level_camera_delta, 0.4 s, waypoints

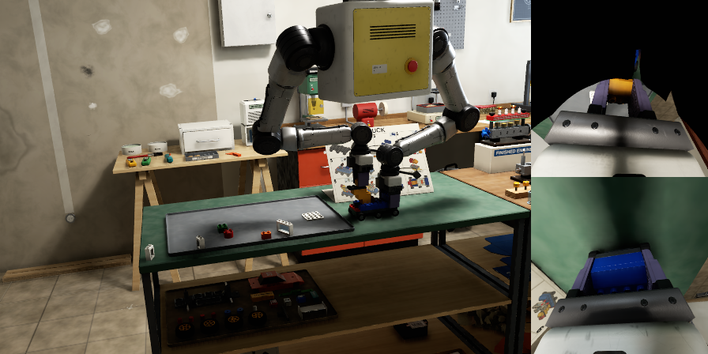R 421 573 1696, 0 100 0, 22 0 -97, 63. L 313 483 1671, 0 100 1, 22 1 -97, 31. Camera 1436, -1 26 97, 100 6 0

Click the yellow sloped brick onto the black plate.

R500500500500500500490 L498509499500500500469
